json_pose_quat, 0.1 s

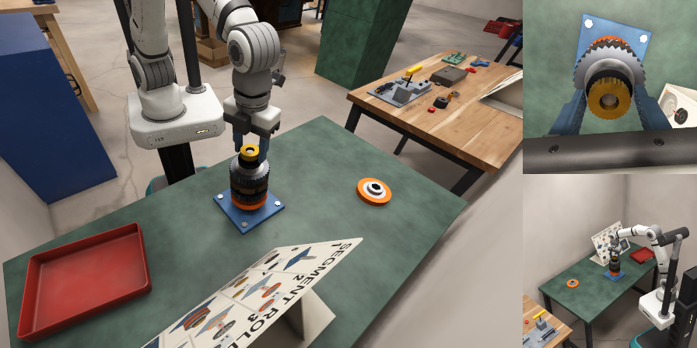R 553 160 199, 0 -1 -100, 82 58 0, 54. Camera 955 -1 569, -63 30 -71, 38 92 5
{"arm": {"position": [0.553, 0.160, 0.199], "rotation": [0.001, 0.459, 0.888, -0.002], "gripper": 0.054}}

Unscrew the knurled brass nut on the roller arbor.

{"arm": {"position": [0.553, 0.160, 0.200], "rotation": [0.001, 0.665, 0.747, 0.000]}}
